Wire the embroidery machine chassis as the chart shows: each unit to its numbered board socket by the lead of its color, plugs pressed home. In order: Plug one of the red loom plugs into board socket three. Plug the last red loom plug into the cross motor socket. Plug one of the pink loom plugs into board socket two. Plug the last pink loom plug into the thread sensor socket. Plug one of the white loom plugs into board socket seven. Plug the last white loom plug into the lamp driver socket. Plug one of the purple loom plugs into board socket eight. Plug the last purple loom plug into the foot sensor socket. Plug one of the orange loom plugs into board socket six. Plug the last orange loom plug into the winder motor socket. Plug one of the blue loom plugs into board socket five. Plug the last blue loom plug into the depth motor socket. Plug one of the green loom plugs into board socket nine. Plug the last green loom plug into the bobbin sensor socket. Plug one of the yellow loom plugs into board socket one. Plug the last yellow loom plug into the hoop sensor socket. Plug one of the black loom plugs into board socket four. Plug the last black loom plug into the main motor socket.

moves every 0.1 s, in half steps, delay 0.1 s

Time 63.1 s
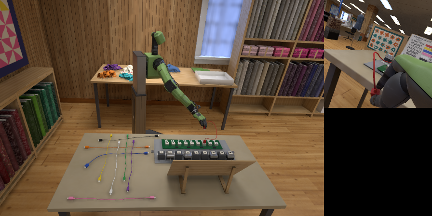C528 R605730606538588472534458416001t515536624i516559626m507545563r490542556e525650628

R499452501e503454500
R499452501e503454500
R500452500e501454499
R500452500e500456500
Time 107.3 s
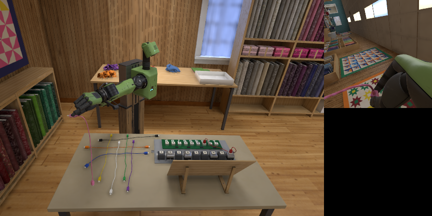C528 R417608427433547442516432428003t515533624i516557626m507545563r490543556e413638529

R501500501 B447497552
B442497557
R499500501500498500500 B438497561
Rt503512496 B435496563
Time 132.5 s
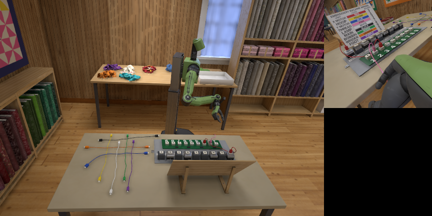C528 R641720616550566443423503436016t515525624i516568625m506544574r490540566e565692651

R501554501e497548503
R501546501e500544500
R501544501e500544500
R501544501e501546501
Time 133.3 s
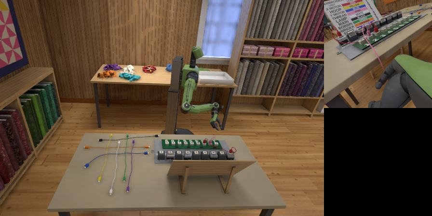C528 R641741616550566444423504436016t515525624i516568625m506544574r490540566e565713651

R501530501e504540499
R501516501
hold
hold
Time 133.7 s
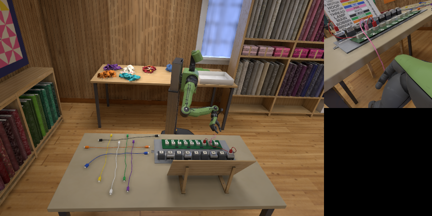C528 R641748616550566443423503436016t515525624i516568625m506544574r490540566e566721651

hold
hold
R512522481506508492500
R525548460510516485500
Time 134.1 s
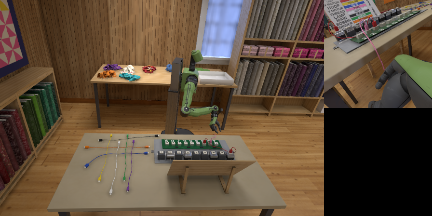C528 R642748616550566443423504437016t515525624i516568625m506544574r490540566e566720651

R531572449515520481500
R527588450518524481500
R494596473517526492500
R453590500514524506500
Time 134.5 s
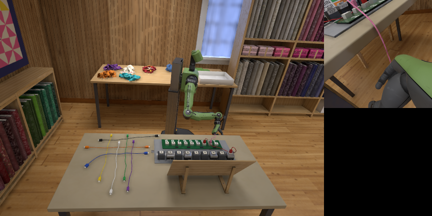C528 R647765605549566443415522452016t515525624i516568625m506544574r490540566e573730657

R414564520508520520500
R394536531503516530500
R393530535503516533500
R404536532506516530500
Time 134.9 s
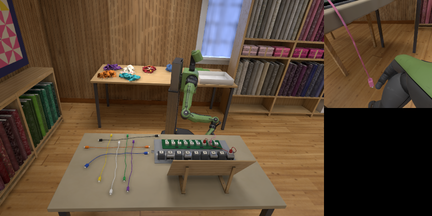C528 R627778610529575441406509466016t515525624i516568625m506544574r490540566e568733660

R443550521511514520500
R478560509514514509500
R496542504
hold
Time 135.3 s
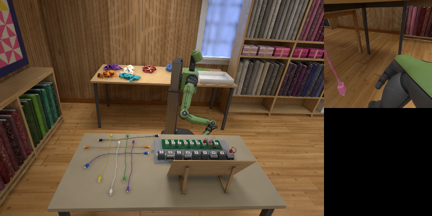C528 R616789614513583445403500476016t515525624i516568625m506544574r490540566e566736664

R499500501500500500500
R500500500
R499500496500498500500
R488498478494486500500
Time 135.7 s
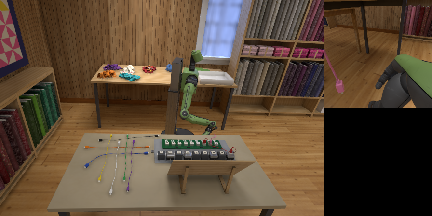C528 R616789614513583445403500476016t515525624i516568625m506544574r490540566e566737665

R479492460489470500500
R479490454489460500500
R484490460490454501500
R494492473494452503500
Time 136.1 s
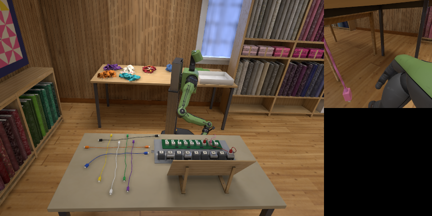C528 R612788605526579444411497454016t515525624i516568625m506544574r490540566e557730660

R503494483499452501500
R516498485501460501500
R525500482503470500500
R519502488501484499500
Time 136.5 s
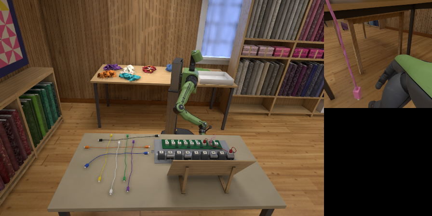C528 R615787601542579455430496428016t515525624i516568625m506544574r490540566e550716653

hold
hold
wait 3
R497500500
hold
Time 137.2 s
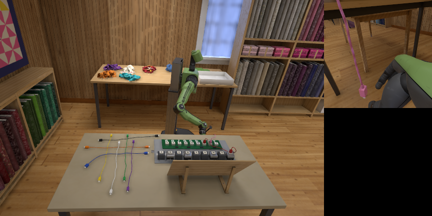C528 R617787600544579457434497425016t515525624i516568625m506544574r490540566e550714652

hold
hold
R510500488500492500500
R521498475500484500500
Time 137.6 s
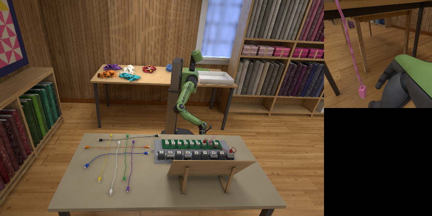C528 R616787600545579458434497425016t515525624i516568625m506544574r490540566e550714652

R525498474500486500500
R522498479
R513498490
hold
